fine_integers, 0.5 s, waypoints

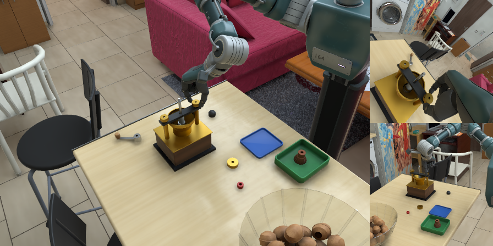R 512 -175 173, 0 -1 -100, 25 -97 1, 13, tips 15 27 124, 15 67 125, 7 44 67, -10 40 59, -22 39 54. Camera 1013 424 796, -45 -59 -67, -76 65 -7
51210,-17538,17327,31104,3950,-51,1314,1520,2698,12429,1508,6669,12543,663,4354,6739,-952,4010,5884,-2157,3917,5352

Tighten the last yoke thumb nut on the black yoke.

51102,-17581,17332,25069,18857,-215,1913,1509,2366,12430,1508,7090,12541,664,4347,7331,-947,4003,6193,-2160,3907,5888
